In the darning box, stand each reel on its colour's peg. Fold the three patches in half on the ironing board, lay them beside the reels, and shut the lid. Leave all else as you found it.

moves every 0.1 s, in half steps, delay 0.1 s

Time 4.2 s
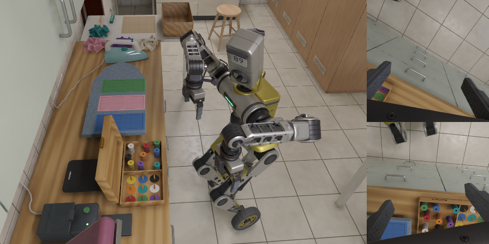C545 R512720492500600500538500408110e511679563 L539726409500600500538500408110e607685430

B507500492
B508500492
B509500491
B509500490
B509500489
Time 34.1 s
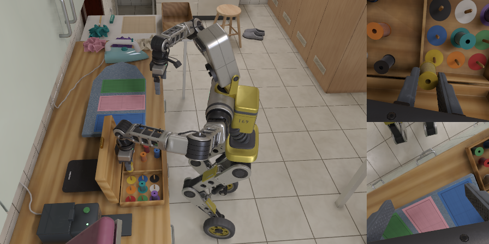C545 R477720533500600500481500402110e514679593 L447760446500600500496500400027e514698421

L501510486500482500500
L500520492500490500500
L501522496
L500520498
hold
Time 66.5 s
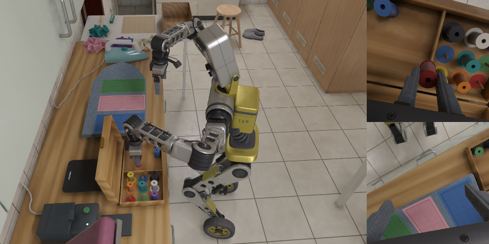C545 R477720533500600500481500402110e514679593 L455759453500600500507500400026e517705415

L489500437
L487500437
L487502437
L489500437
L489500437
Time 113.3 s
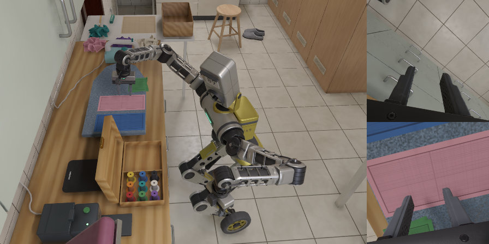C545 R428754555496600499400496493046e476723606 L536769402500600500552500415040e604730419

R485534494501500496500
R494528499
R499522498
R500512500
hold
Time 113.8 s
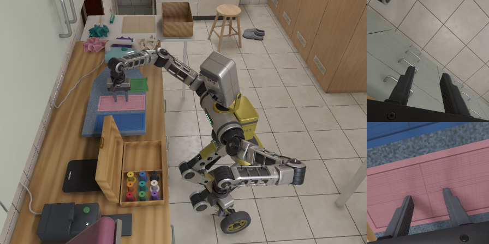C545 R424762553500600500400500492046e473726602 L536769402500600500552500415040e604730419

hold
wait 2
R500504500
R502506499
R502508499
R500508500
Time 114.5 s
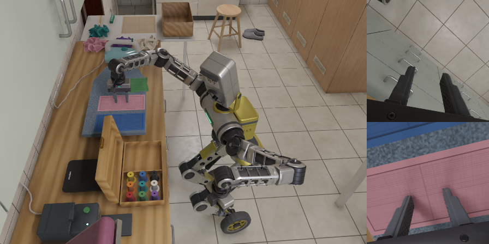C545 R424763553500600500400500492046e473726603 L536769402500600500552500415040e604730419

R500508500
R500506500
R500506500
R500508500
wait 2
R500508500500500500497
hold
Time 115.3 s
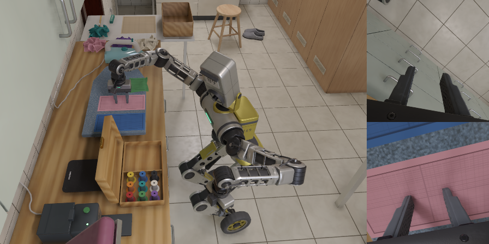C545 R424764553500600500400500492045e472727603 L536769402500600500552500415040e604730419

R498508500500500500497
hold
R498508500500500500497
hold
R498508500500500500497
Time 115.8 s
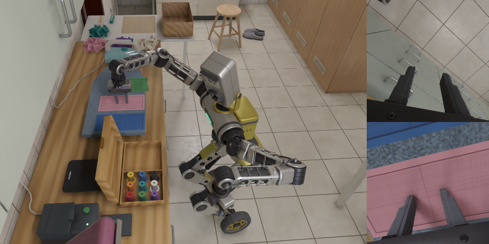C545 R424764553500600500400500492038e472727603 L536769402500600500552500415040e604730419

hold
R498508500500500500497
hold
R498508501500500500497
hold
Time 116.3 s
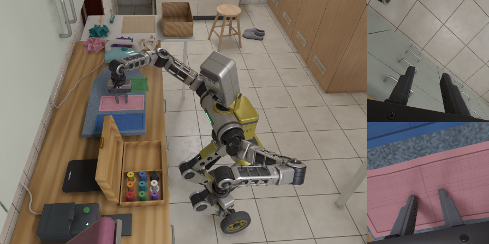C545 R424764553500600500400500492033e472727603 L536769402500600500552500415040e604730419

R498508500500500500497
hold
R498508501500500500497
hold
R498508501500500500497
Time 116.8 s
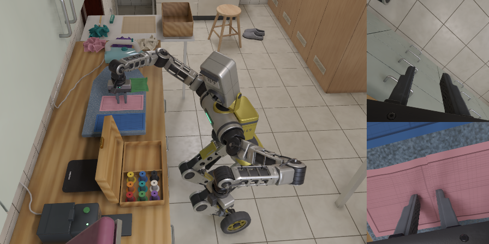C545 R424764553500600500400500492026e472727603 L536769402500600500552500415040e604730419

hold
R498508500500500500497
hold
R498508501500500500497
hold
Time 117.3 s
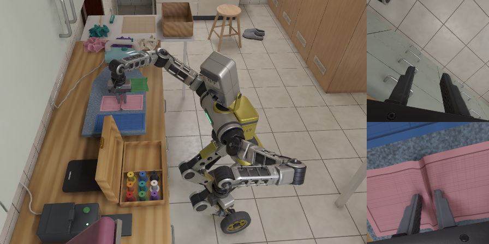C545 R424764553500600499400500492021e472727603 L536769402500600500552500415040e604730419

R498508501500502500497
hold
R498508500502500500497
hold
R498508501500500500497
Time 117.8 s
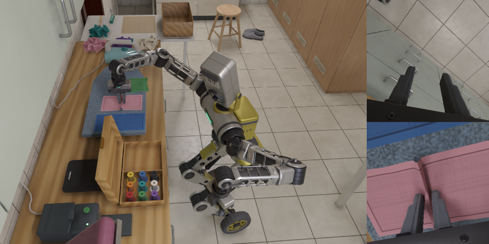C545 R424764553500600500400500493014e472727603 L536769402500600500552500415040e604730419

hold
R498508501500500500497
hold
R498508501500500500497
hold
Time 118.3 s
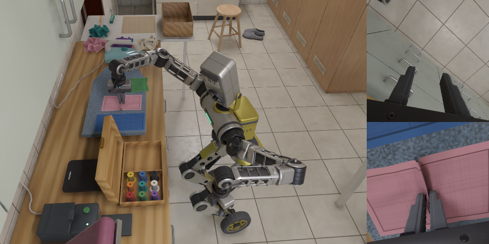C545 R424764553500600500400500492007e472727603 L536769402500600500552500415040e604730419

hold
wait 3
R498508501500500500497
R498506501
R498500501
R498494500501500502500
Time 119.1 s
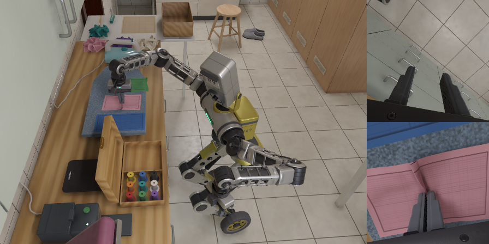C545 R424764553500600499400500492002e473727604 L536769402500600500552500415040e604730419

R498482500501500504500
R500472500499500504500
R500468500499500506500
R498468500500500506500
R498466500500500506500
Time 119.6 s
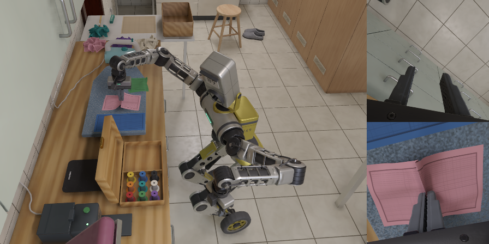C545 R424758553496600499400496492002e474725603 L536769402500600500552500415040e604730419

R498468500500500506500
R498466501499500506500e510480494
R498466501499500506500
R496468499500500508500
R492470498500500510500
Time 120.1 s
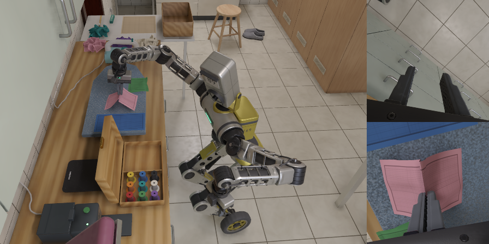C545 R423749553490599499401490493002e476721601 L536769402500600500552500415040e604730419

R488468499500500510500
R486466499499500512500
R486468499499500512500
R485470500499500512500
R486474499501500513500
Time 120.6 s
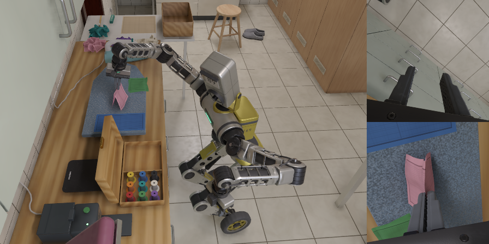C545 R420740553480598498402480493002e477717599 L536769402500600500552500415040e604730419

R488476499500500510500
R492484500500500508500
R494490500
R498496500500500502500
R500498500
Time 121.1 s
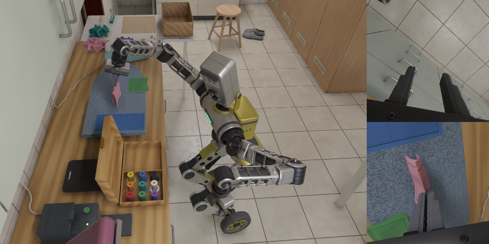C545 R417735552473596498404473493002e478716598 L536769402500600500552500415040e604730419

hold
hold
hold
hold
hold
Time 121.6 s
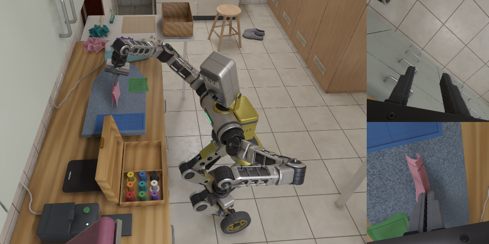C545 R417735552473596498404473493002e478715598 L536769402500600500552500415040e604730419

hold
R500504500501500504500
R502508500500498508500
R502510500501496513500
R504512501500494516500
R508514500500494516500
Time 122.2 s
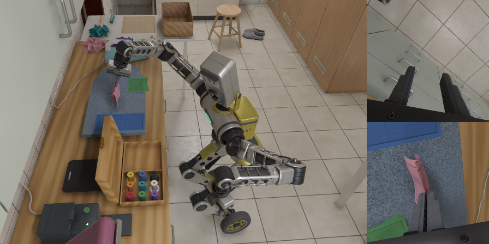C545 R418737552466594498407466491002e479716602 L536769402500600500552500415040e604730419

R512512501500496515500
R518510500500498515500
R522508501499500512500
R524506502500500510500
R522506501500500510500
